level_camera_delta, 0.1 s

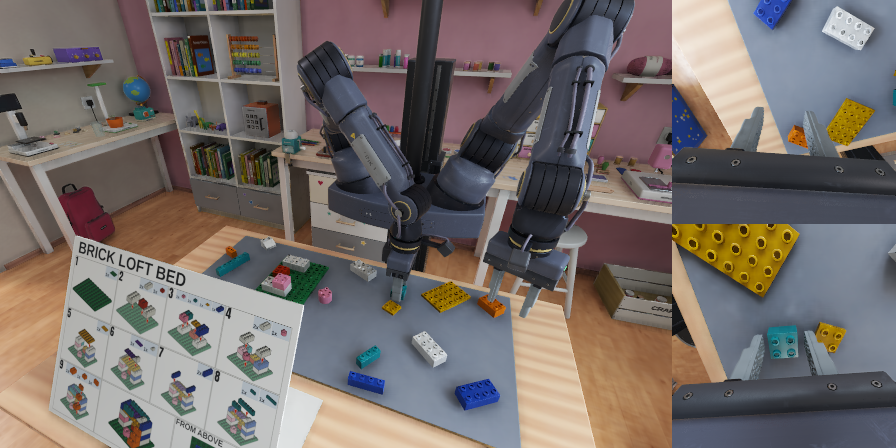R 147 530 589, 0 100 0, -40 0 -92, 45. L 311 428 440, 0 100 0, -72 0 70, 45. Base. Camera 557, 0 51 86, 100 0 0

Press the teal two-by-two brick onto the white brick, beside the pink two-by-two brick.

R500500501500500500460 L500500500 B500500500
